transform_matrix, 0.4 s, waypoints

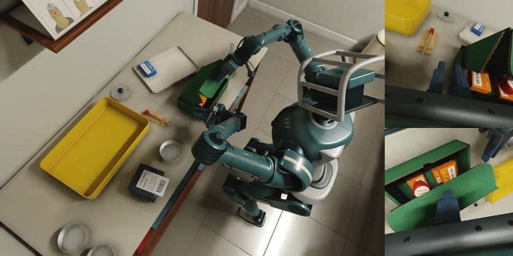R 461 -53 190, 36 37 -86, -4 92 38, 0. L 470 111 113, 90 3 -44, 7 -99 8, 16. Base. Camera 199 660 1071, 22 -43 -88, -84 -54 5
right matrix: -0.934 -0.038 0.356 0.461 0.102 0.924 0.367 -0.053 -0.343 0.380 -0.859 0.190; gripper: 0.000
left matrix: 0.431 0.070 0.899 0.470 0.106 -0.994 0.027 0.111 0.896 0.084 -0.436 0.113; gripper: 0.016
base: 0.000 0.000 0.000

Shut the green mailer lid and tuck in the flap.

right matrix: -0.934 -0.037 0.356 0.461 0.103 0.925 0.367 -0.053 -0.343 0.379 -0.860 0.189
left matrix: 0.690 0.020 0.723 0.514 0.103 -0.992 -0.072 0.146 0.716 0.124 -0.687 0.144
